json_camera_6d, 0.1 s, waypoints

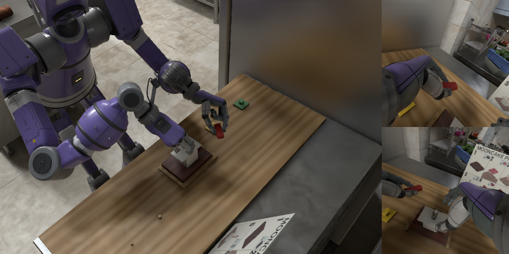R -31 47 1062, 23 44 87, 73 51 -45, 59, tips 15 8 125, 24 82 126, 7 82 126, -10 40 65. L 91 6 1117, 20 98 -5, -97 20 -11, 8, tips 15 -28 124, 16 -59 125, 7 -44 63, -10 -43 56. Base. Camera 973, -5 -66 -75
{"right": {"position": [-0.031, 0.047, 1.062], "rotation": [0.645, -0.737, 0.202, 0.728, 0.513, -0.454], "gripper": 0.059, "thumb": [0.015, 0.008, 0.125], "index": [0.024, 0.082, 0.126], "middle": [0.007, 0.082, 0.126], "ring": [-0.010, 0.040, 0.065]}, "left": {"position": [0.091, 0.006, 1.117], "rotation": [0.102, -0.070, -0.992, -0.974, 0.198, -0.115], "gripper": 0.008, "thumb": [0.015, -0.028, 0.124], "index": [0.016, -0.059, 0.125], "middle": [0.007, -0.044, 0.063], "ring": [-0.010, -0.043, 0.056]}, "base": [0.000, 0.000, 0.000]}

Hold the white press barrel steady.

{"right": {"position": [-0.046, 0.062, 1.057], "rotation": [0.604, -0.793, 0.081, 0.731, 0.511, -0.452], "gripper": 0.089, "thumb": [0.015, -0.009, 0.124], "index": [0.024, 0.097, 0.126], "middle": [0.006, 0.099, 0.125], "ring": [-0.010, 0.040, 0.066]}, "left": {"position": [0.071, 0.007, 1.103], "rotation": [0.003, -0.058, -0.998, -0.998, 0.070, -0.007], "gripper": 0.000, "thumb": [0.018, -0.048, 0.118], "index": [0.020, -0.040, 0.117], "middle": [0.007, -0.045, 0.063], "ring": [-0.010, -0.042, 0.057]}, "base": [0.000, 0.000, 0.000]}
